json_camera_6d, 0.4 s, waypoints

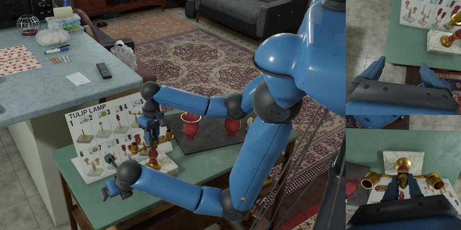R -83 100 1478, 0 84 54, -71 38 -60, 28. L -189 261 1264, -28 41 87, 86 -28 42, 94. Base. Camera 1783, 0 -84 -54
{"right": {"position": [-0.083, 0.100, 1.478], "rotation": [0.707, 0.384, -0.593, -0.707, 0.380, -0.597], "gripper": 0.028}, "left": {"position": [-0.189, 0.261, 1.264], "rotation": [-0.417, -0.865, 0.278, 0.864, -0.284, 0.415], "gripper": 0.094}, "base": [0.000, 0.000, 0.000]}

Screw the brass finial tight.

{"right": {"position": [-0.082, 0.101, 1.479], "rotation": [-0.107, 0.538, -0.836, -0.994, -0.062, 0.087], "gripper": 0.023}, "left": {"position": [-0.188, 0.261, 1.264], "rotation": [-0.417, -0.865, 0.278, 0.864, -0.283, 0.416], "gripper": 0.094}, "base": [0.000, 0.000, 0.000]}
